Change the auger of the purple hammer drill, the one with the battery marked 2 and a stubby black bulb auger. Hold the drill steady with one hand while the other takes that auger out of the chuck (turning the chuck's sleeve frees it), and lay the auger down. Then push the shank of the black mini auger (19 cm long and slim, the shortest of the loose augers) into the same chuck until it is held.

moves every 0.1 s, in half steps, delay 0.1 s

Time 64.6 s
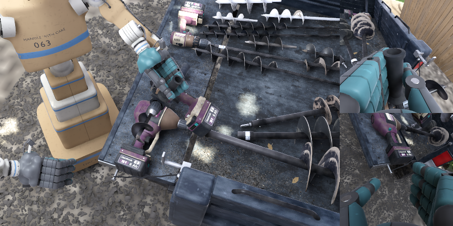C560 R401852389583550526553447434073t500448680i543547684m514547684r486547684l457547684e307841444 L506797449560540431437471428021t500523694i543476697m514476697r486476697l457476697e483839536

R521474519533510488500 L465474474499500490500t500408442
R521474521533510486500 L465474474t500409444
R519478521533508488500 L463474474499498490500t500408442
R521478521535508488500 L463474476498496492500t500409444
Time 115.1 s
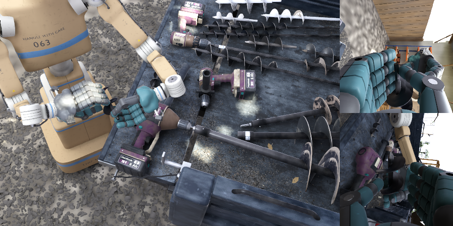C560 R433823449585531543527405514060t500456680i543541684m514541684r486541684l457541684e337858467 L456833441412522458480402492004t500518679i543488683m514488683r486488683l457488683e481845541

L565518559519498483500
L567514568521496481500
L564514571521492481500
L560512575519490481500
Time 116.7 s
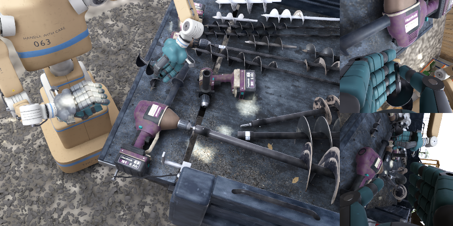C560 R432823449585531543527405514060t500456680i543541684m514541684r486541684l457541684e336858467 L495851513451583475446448434004t500519680i543489683m514489683r486489683l457489683e500785608

L517522591535496482500
L517520589535496484500
L518518579533496484500
L509508551521498489500
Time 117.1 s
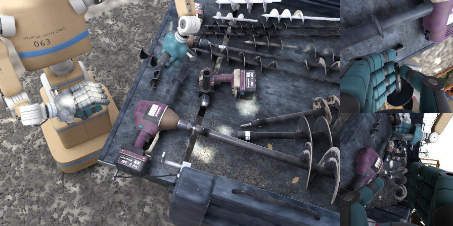C560 R432823449585531543527405514060t500456680i543541684m514541684r486541684l457541684e336858467 L500859530464593495443474422004t500519680i543489683m514489683r486489683l457489683e497763605

hold
L495490512
hold
hold
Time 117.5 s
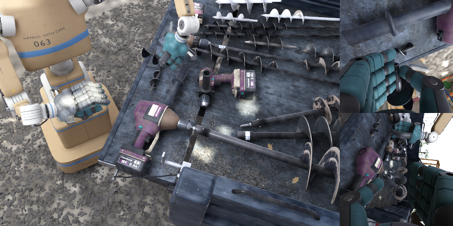C560 R432823449585531543527405514060t500456680i543541684m514541684r486541684l457541684e336858467 L501859532465594498443477421004t500519680i543489683m514489683r486489683l457489683e497764605

L498502532508500494500
L505516552517502491500e500500502
L509520561519502489500e501522512
L513520561519502487500e501530516
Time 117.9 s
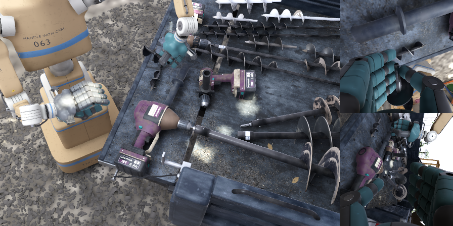C560 R432823449585531543527405514060t500456680i543541684m514541684r486541684l457541684e336858467 L503864539471595507441488420004t500519680i543490683m514490683r486490683l457490683e497763605

L515518559519502485500
L517518557519500483500t500486494i500504499m500504499r500504499l500504499
L517516553519498483500
L517512549517498483500t500505504i500497503m500497503r500497503l500497503
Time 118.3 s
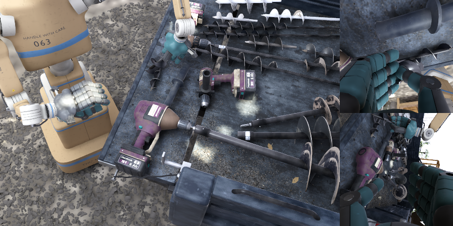C560 R432823449585531543527405514060t500456680i543541684m514541684r486541684l457541684e336858467 L508869549481596519441504420000t500510677i543495681m514495681r486495681l457495681e497766607

L520512545517498481500t500502503i500498502m500498502r500495502l500498502
L520510541517496479500t500501503
L520508537513496479500t500498501
L520506535513496481500t500496498i500503499m500503499r500503499l500503499
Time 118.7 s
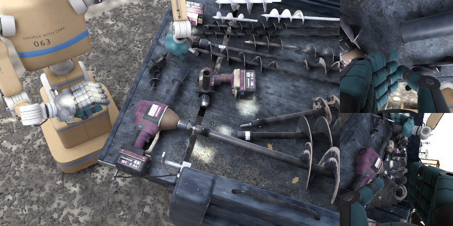C560 R432823449585531543528405514060t500456680i543541684m514541684r486541684l457541684e336858467 L514873559495595531445523420000t500512680i543492683m514492683r486492683l457492683e497775611

L511500523509496486500t500489495i500506498m500506498r500506498l500506498
Lt500484492i500508497m500508497r500508497l500508497
hold
Lt500491495i500504498m500504498r500504498l500504498
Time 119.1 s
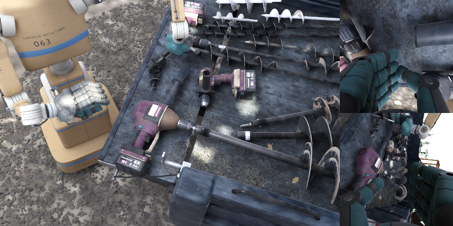C560 R432823449585531543527405514060t500456680i543541684m514541684r486541684l457541684e336858467 L516874561500594534448530420000t500510679i543495683m514495683r486495683l457495683e497779613

R496492502 L498490504t500497498i500501499m500501499r500501499l500501499e500514504
R498484502e506484500 L498480504t500502500i500499500m500498500r500498500l500499500e500506504
R498472502e506472500 L496468506e498500506
R496460502e506460500 L496458506t500502500e497494510
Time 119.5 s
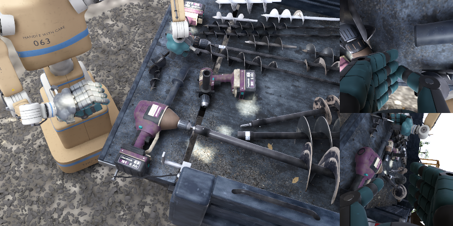C560 R433820449585531543527405514060t500456680i543541684m514541684r486541684l457541684e336855467 L516871561500594534448530420000t500512679i543493683m514493683r486493683l457493683e497777613

R496452502e506452498 L496450506t500501500e498480508
R496444500e506450494 L498442504e500460502
R496450500e506452494 L498446504e500470502
R496456500e506456500 L496452504t500499500m500501500r500501500e500484506
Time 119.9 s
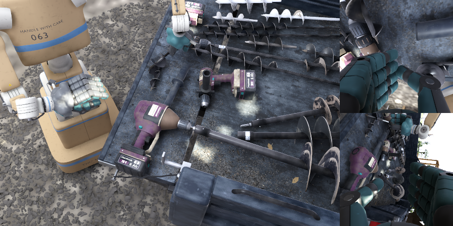C560 R432809449585531543527405515060t500456680i543541684m514541684r486541684l457541684e336845466 L516860561500594534448530420000t500512679i543493683m514493683r486493683l457493683e497766613

R498458502e506458502 L496456506e498490508
R498456502e506456500 L498454506e500486506
R496460502e506458502 L498456504e500490506
R496458500e504458500 L496454504e500486506
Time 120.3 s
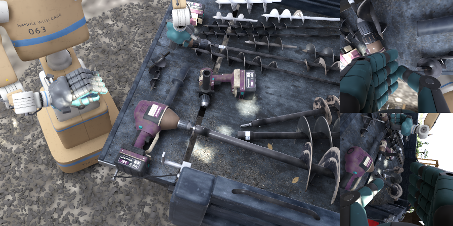C560 R432801449585531543528405514060t500456680i543541684m514541684r486541684l457541684e336836466 L516851561500594534448529420000t500512679i543493683m514493683r486493683l457493683e496760614

R496456500e506456500 L496452504e500482504
R496458500e506456500 L496454504e500490506
R496460502e506458502 L496458504e498492506
R498458502e506458500 L498458506e500486504
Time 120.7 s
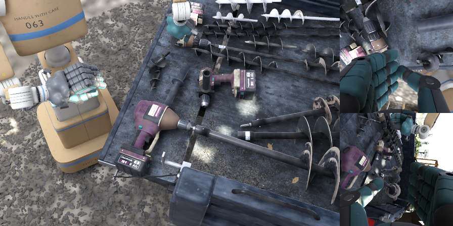C560 R432792449585531543528405514060t500456680i543541684m514541684r486541684l457541684e336827466 L516843561500594534448529420000t500512679i543493683m514493683r486493683l457493683e496753614

R498456502e508456498 L498454506e500480502
R496456500e506456498 L496454504e500480502
R496458500e506458500 L496456504e500484504
R496460502e506458502 L496456504e500486504
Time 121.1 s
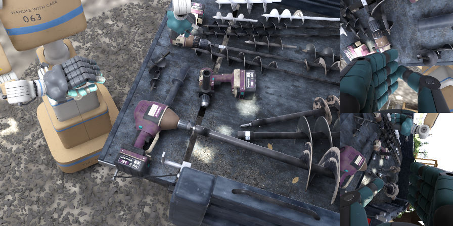C560 R432784449585531543528405514060t500456680i543541684m514541684r486541684l457541684e336820466 L516835561500594534448529420000t500512679i543493683m514493683r486493683l457493683e496746615

R496462502e506458504 L498458504e498492504
R496468502e506460506 L498466506e498508506
R498478502e506472506 L496476504e498516506
hold
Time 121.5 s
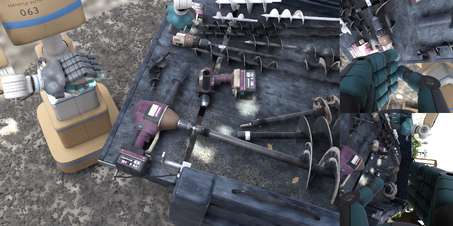C560 R432777449585531543527405515060t500456680i543541684m514541684r486541684l457541684e336811468 L516828561500594534448529420000t500512679i543493683m514493683r486493683l457493683e496741616

hold
R496496500
hold
hold
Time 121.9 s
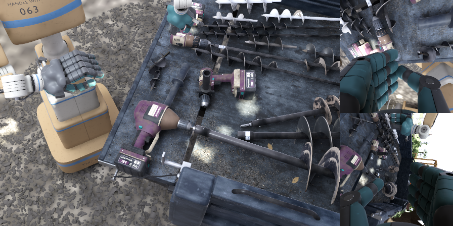C560 R433777449585531543528405514060t500456680i543541684m514541684r486541684l457541684e336811468 L516828561500594534448529420000t500512679i543493683m514493683r486493683l457493683e496742616

L490504503500516498500t500500501i500499500m500499500r500499500l500499500
L484514503502532496500t500511502i500488502m500491501r500491501l500488502
L484518501504536494500t500525502i500477502m500474502r500474502l500477502
L486516499504536494500t500531502i500462501m500469501r500469501l500462501
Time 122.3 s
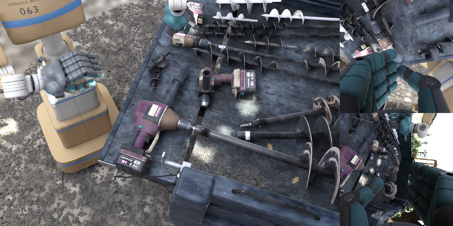C560 R432777449585531543528405514060t500456680i543541684m514541684r486541684l457541684e336811468 L514831561509593535435532431011t500520681i543483684m514483684r486483684l457483684e494749617

L486516499502538496500t500525500i500470499l500470499
L486516499502538496500t500523499m500485499r500485499
L486516501504536494500t500515499i500490499m500490499r500490499l500490499
L486514499504536494500
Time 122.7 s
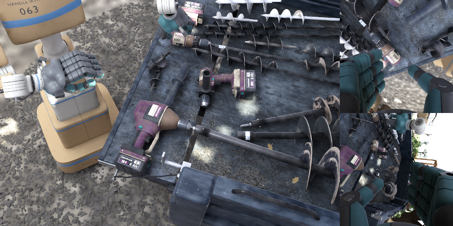C560 R432777449585531543527405514060t500456680i543541684m514541684r486541684l457541684e336811468 L512835560522592533419536453065t500546681i543456684m514456684r486456684l457456684e490761620

L486514499504536494500
L484516497504536496500i500498500m500498500r500498500l500498500
L482516497504536496500
L482516497504536494500
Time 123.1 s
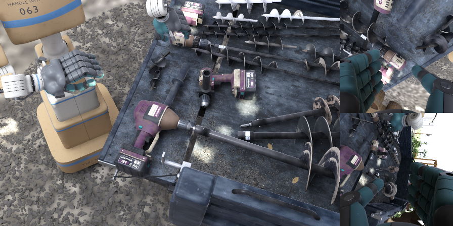C560 R433777449585531543527405514060t500456680i543541684m514541684r486541684l457541684e336811468 L509840559533590529411540479073t500551681i543452684m514452684r486452684l457452684e484773623

L482516497504538494500
L480516497504538496500
L478516499504536496500
L478518499504536496500
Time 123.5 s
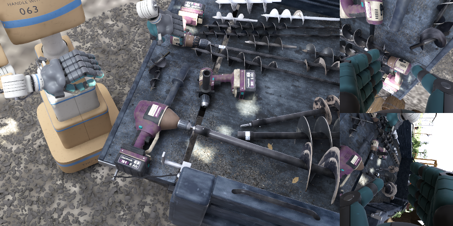C560 R432777449585531543527405514060t500456680i543541684m514541684r486541684l457541684e336811468 L506844558543588521410543506073t500551681i543452684m514452684r486452684l457452684e473785627

L480518497504536496500
L480516497504536496500
L478516499504536494500
L478518499504536494500
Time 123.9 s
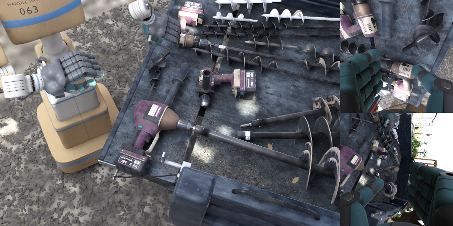C560 R433777449585531543527405514060t500456680i543541684m514541684r486541684l457541684e336811468 L502848557550586511416545532073t500551681i543452684m514452684r486452684l457452684e459793632

L480516499504536494500
L480516499506538494500
L480516497506538494500
L480516497504536494500
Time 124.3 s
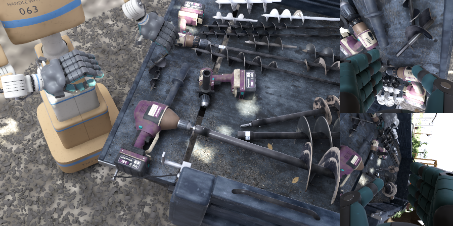C560 R432777449585531543527405514060t500456680i543541684m514541684r486541684l457541684e336811468 L498853556555584500431545556073t500551681i543452684m514452684r486452684l457452684e444797637

L480516497504536492500
L480518497506536492500
L478518497506536492500
L478516497504536492500
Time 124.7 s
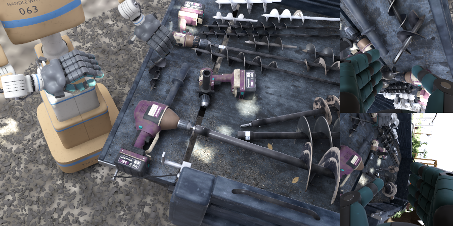C560 R432777449585531543527405514060t500456680i543541684m514541684r486541684l457541684e336811468 L495857555557581490449545573073t500551681i543452684m514452684r486452684l457452684e433797640

L476516495504536492500
L476518495505536490500
L474518495505534490500
L472518495505534490500
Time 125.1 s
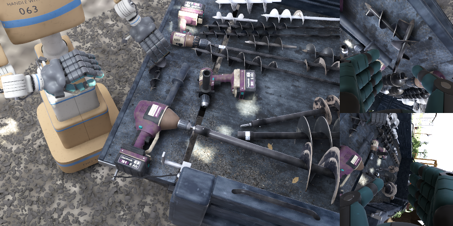C560 R433777449585531543527405514060t500456680i543541684m514541684r486541684l457541684e336811468 L490861554558578477474544586073t500551681i543452684m514452684r486452684l457452684e420796643

L472518493505536488500
L472520495505536488500
L472520495507534488500
L474520495507530488500
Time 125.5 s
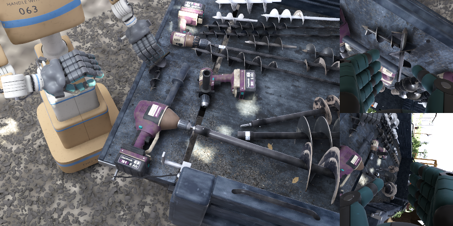C560 R432777449585531543527405514060t500456680i543541684m514541684r486541684l457541684e336811468 L484867552557574464505540591073t500551681i543452684m514452684r486452684l457452684e405795644

L482512495504518492500
L492502500500506498500
hold
hold
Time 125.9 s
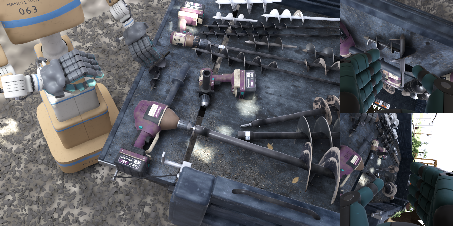C560 R432777449585531543527405514060t500456680i543541684m514541684r486541684l457541684e336811468 L482869551557572461514539591073t500551681i543452684m514452684r486452684l457452684e402795643

hold
hold
L496498500
hold
L498498500
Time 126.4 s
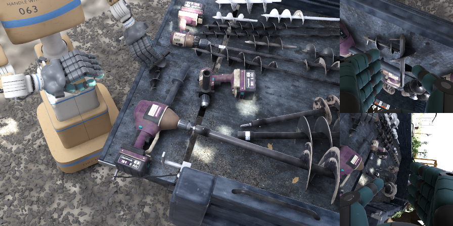C560 R432777449585531543527405514060t500456680i543541684m514541684r486541684l457541684e336811468 L482869551556573461514539591073t500551681i543452684m514452684r486452684l457452684e401795643

hold
hold
hold
L508512496t500500499
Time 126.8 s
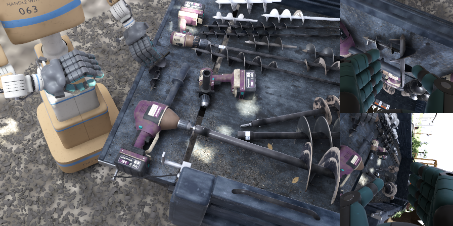C560 R433777449585531543527405514060t500456680i543541684m514541684r486541684l457541684e336811468 L482869551556573461514539591073t500551681i543452684m514452684r486452684l457452684e402795643

L520526491t500495500i500502500m500502500r500502500l500502500
L525530487t500498500
L521526487t500496500
L515520489t500489498i500505499m500505499r500505499l500505499
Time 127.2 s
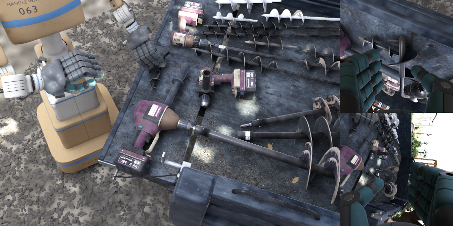C560 R433777449585531543528405514060t500456680i543541684m514541684r486541684l457541684e336811468 L487876549556573461514539591070t500549680i543453684m514453684r486453684l457453684e407800640

L511516491t500498500i500501500m500501500r500501500l500501500
L509512490t500492499i500504500m500504500r500504500l500504500
L506508494t500502500i500501500m500501500r500501500l500501500
L502504498t500503501
